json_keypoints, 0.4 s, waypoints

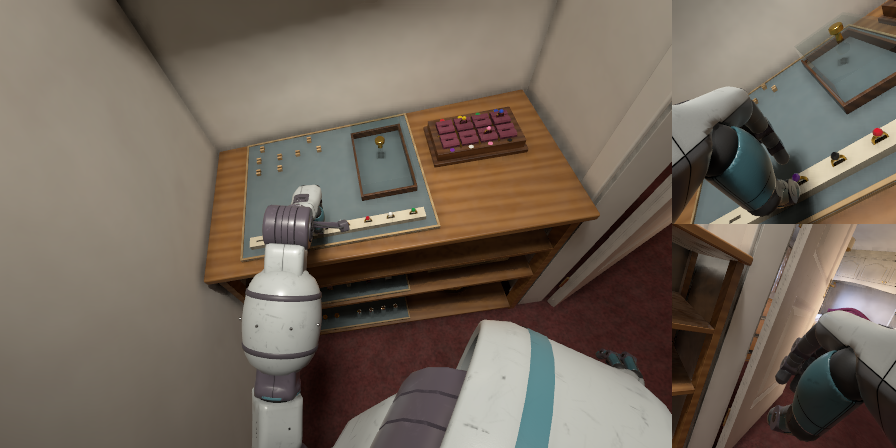R 428 -70 624, 56 13 -82, 83 -17 53, 30, tips 21 33 154, 30 83 155, 6 83 154. L 382 645 876, 10 7 -99, -80 -59 -12, 11, tips 22 -36 153, 23 -80 155, 8 -54 92. Base. Camera 61 249 1604, 38 40 -83, 51 -84 -18
{"right": {"points": [361.4, -85.0, 722.3, 407.5, -65.4, 610.5, 448.7, -74.0, 637.0], "thumb": [21.0, 33.1, 153.7], "index": [29.7, 83.5, 155.0], "middle": [5.9, 82.9, 154.3]}, "left": {"points": [370.3, 637.0, 995.4, 369.8, 636.2, 874.4, 394.5, 654.4, 878.2], "thumb": [21.6, -35.9, 153.3], "index": [23.5, -80.4, 154.8], "middle": [8.1, -54.2, 92.4]}, "base": [0.0, 0.0, 0.000]}

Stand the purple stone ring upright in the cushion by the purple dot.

{"right": {"points": [361.5, -84.8, 722.1, 407.6, -65.4, 610.2, 448.8, -73.9, 636.7], "thumb": [20.9, 33.1, 153.8], "index": [29.7, 83.1, 154.6], "middle": [5.9, 83.0, 154.3]}, "left": {"points": [375.6, 639.6, 968.8, 374.6, 637.5, 847.8, 400.0, 656.3, 851.4], "thumb": [21.6, -36.0, 153.3], "index": [23.4, -80.3, 154.8], "middle": [8.5, -53.9, 92.2]}, "base": [0.1, 0.0, 0.000]}
